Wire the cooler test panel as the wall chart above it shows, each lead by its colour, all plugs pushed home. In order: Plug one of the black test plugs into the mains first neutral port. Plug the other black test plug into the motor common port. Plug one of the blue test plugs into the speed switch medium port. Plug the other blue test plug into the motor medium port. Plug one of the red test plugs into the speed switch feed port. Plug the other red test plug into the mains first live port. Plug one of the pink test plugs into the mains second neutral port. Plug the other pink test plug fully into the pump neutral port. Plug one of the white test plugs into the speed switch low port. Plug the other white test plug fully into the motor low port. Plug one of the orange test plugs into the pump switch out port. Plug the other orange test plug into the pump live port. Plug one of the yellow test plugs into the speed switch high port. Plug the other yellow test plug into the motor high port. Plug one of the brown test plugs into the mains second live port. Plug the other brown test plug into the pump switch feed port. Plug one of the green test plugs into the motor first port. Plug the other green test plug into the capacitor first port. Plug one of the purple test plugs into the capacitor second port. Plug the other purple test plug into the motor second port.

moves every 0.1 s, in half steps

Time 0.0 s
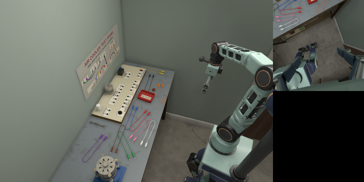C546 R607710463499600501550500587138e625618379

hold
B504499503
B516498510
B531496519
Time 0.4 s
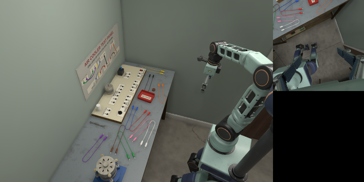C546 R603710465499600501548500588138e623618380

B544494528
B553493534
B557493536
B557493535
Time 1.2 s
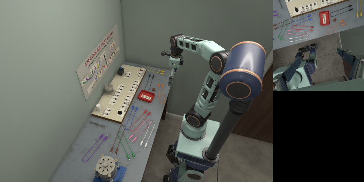C546 R554710482500600500532500595138e588618403

hold
hold
hold
hold
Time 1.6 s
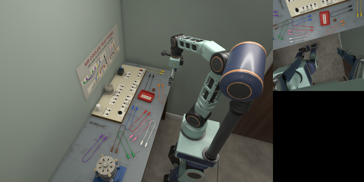C546 R555710482499600501532500595138e588618403

hold
hold
R494510506497496493460
R487520513496490485460
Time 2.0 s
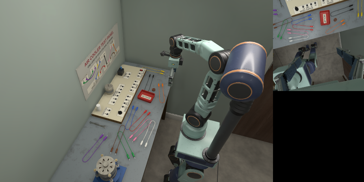C546 R554711482503600499530500595131e586618404

R480532520492486476460
R477538523492484473460
R475540527494482470460
R473540526495480468460
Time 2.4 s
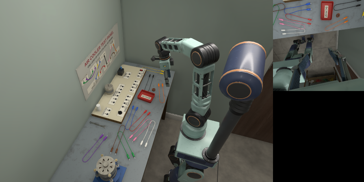C546 R549719488524597495518500598076e571619416

R473540526495480468461
R475540527497482469500
R475540527499482468500
R475540527499480468500
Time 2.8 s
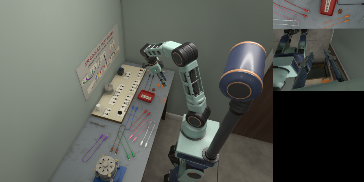C546 R543728493548588498504500600044e552625427

R475542531501478469500
R476544537503478471500
R475546546503476471500
R475548556503474473500
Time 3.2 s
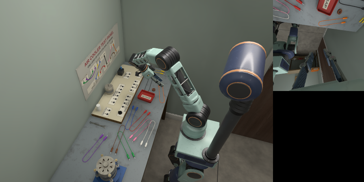C546 R538738502566574508487501599044e535636434

R476552568505472477500
R478554577506468480500
R480552585506466484500
R481552593505466489500
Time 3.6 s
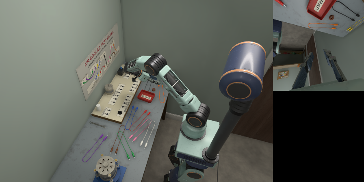C546 R533749519572563527464501593044e522650441

R485552598504466493500
R489550600504468498500
R490546602502468501500
R490544602501468503500
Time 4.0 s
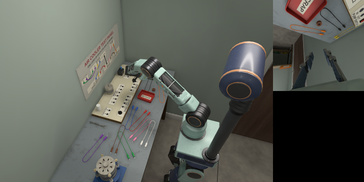C546 R530760541566561544444501583044e517661449

R491544600501468503500
R492546603501466503500
R492546603501466503500
R492544603501468503500
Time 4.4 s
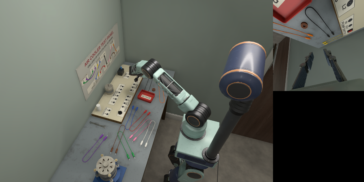C546 R528770563554561558426501567044e518671458

R492544603501468503500
R491544604501468503500
R492544603502468504500
R492546598502466504500
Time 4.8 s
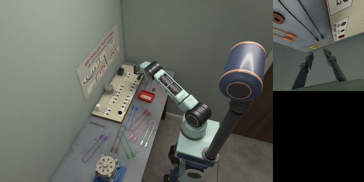C546 R526780585539562568413501549044e522683469

R492556584502466501500
R493564565502468501500
R496560538501472503500
R501546517501480503500
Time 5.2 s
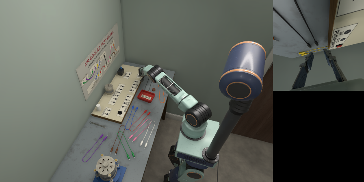C546 R525793596524562575404501530044e527696476

R501522506502490501500
R499506502
hold
hold
hold
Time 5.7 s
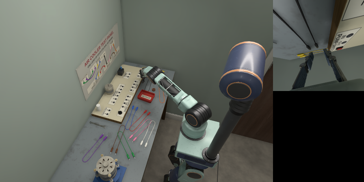C546 R525795596521562576404500527044e526698476

hold
R502498501
hold
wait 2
R499516494500498500478
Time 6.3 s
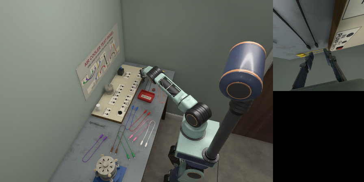C546 R525795596521562576404500527044e526698476

R497530491
R498536492500498500500
R498528496
R500516500
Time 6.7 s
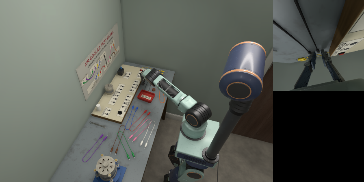C546 R524801595520562576403500526022e524703475

R500506500
hold
R500500500500500500478
hold
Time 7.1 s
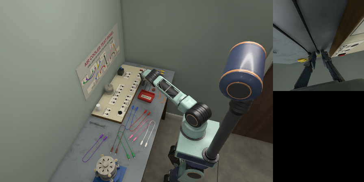C546 R524802595520562576403500526021e524704475

hold
hold
hold
hold
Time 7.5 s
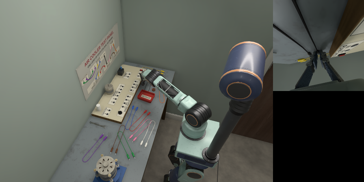C546 R524802595520562576403500526011e524704475

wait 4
R498500499
hold
hold
hold
R501476498
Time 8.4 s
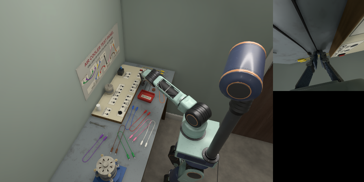C546 R524802595520562576403500526011e524704475

R499448497499502502500
R496424488494508501500
R496418478489516502500
R490428467485524504500
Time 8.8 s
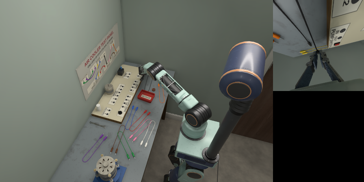C546 R523786592525565571406500533011e527690475

R488448461481530507500
R485462457480532508500
R487466455482532509500
R487468455481534511500
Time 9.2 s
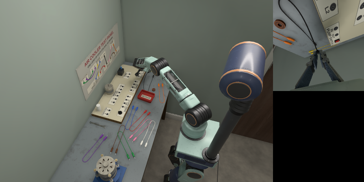C546 R521777582535576555416500554011e532682476

R485470457482534512500
R488474461482532512500
R487476462484532513500
R484482466486532514500
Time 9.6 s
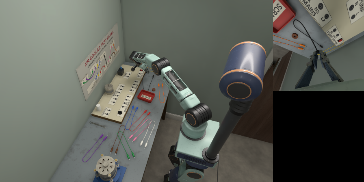C546 R517771573538585536431500573011e534682477

R484486470485532516500
R483488475486532517500
R483492475488532518500
R481496478489532517500
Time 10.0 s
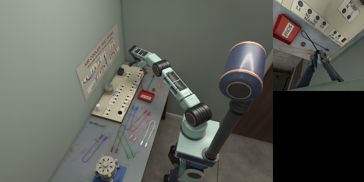C546 R514769568533593519451500587011e535688480

R483498482491532518500
R482502483490532519500
R482500483491532521500
R481502482494532520500
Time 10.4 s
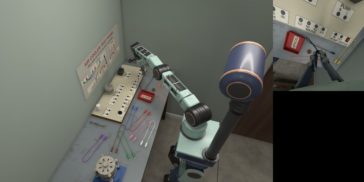C546 R510769564521597506473500596011e537699483

R479500484497530519500
R479500484496530521500
R479500484497532522500
R479500484499532523500
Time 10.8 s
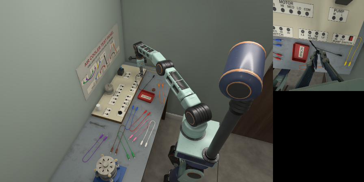C546 R505769560507600500497500600011e541690484

R479498484500530522500
R479500484500530522500
R479500484503532521500
R481498485504530519500
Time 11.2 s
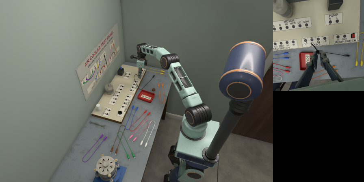C546 R501769557491600502520500598011e547677482

R481498485506530521500
R478500486506530521500
R478500486507530522500
R480500487508532520500
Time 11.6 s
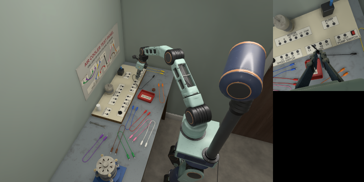C546 R496770554477597511542500591011e552665479

R481500485509532518500
R481500485509530518500
R479500484512530518500
R480500487513532516500
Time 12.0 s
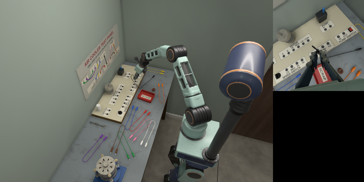C546 R492770551468591525562500578011e554656473

R480502487513530516500
R481516490514530514500
R483532493514528512500
R485554497514526512500
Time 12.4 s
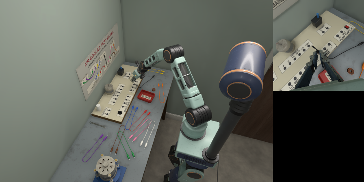C546 R488774549466584542578500563011e548653468

R486568500512524511500
R490564501510518507500
R492548502508512503500
R497526501504506501500
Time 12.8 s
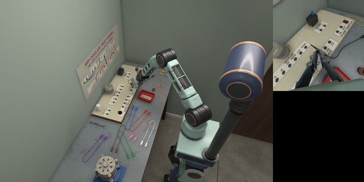C546 R486787549468580551585500553011e539661469

R500508500502502501500
hold
hold
hold
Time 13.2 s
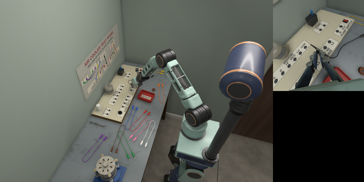C546 R486787549468579552585500552011e539661469

hold
hold
hold
hold
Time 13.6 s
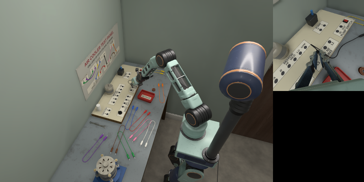C546 R486787549468579552585500552011e539661469

hold
R503506502
R507512504502500501500
R505514503
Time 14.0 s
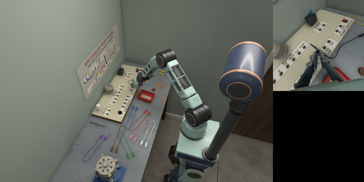C546 R487789550468579552585500552011e539662470

R502512501
R500510500
R500510500
R500508500
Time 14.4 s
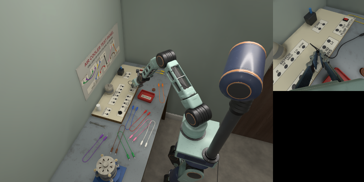C546 R487790550467579553585500552011e539664472

hold
hold
R501510498
R501518498
R502522497
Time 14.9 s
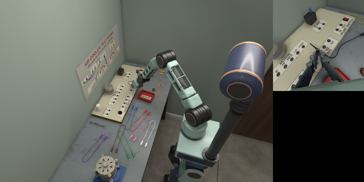C546 R487792550467578553585500552011e539665472

R502522497
R503524495
R503528495
R503530495
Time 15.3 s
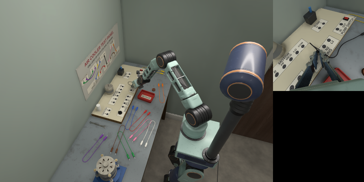C546 R487793550467577554585500552011e540666473

R503524495
hold
R502524497
hold
R501524498
R502524497
hold
R501514498
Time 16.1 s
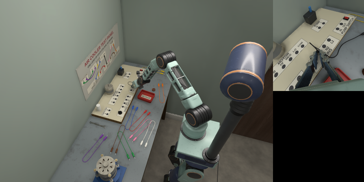C546 R487793550466577554585500552011e539667473

R501506498
R500500500
R500498500
R500496500
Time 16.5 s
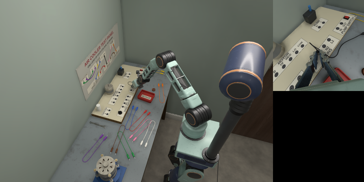C546 R487793550467579553585500552011e539666473

hold
hold
R500498500500500500511
hold
hold
